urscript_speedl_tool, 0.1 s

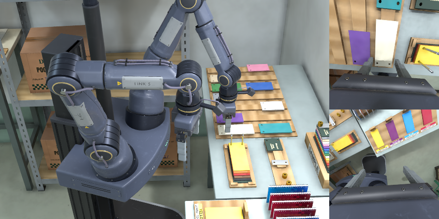R 36 857 966, 0 100 0, -34 0 -94, 110. L 201 1135 1387, 0 100 0, 0 0 -100, 64. Base. Camera 1170, -2 61 80, 100 4 0

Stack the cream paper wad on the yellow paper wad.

speedl(in_tool([0.000, 0.000, 0.000, 0.00, 0.00, 0.00]), a=5) # right
rq_move(0) # right
speedl(in_tool([0.000, 0.001, 0.030, 0.09, -0.02, 0.00]), a=5) # left
rq_move(107) # left
set_base([0.000, 0.000, 0.00])
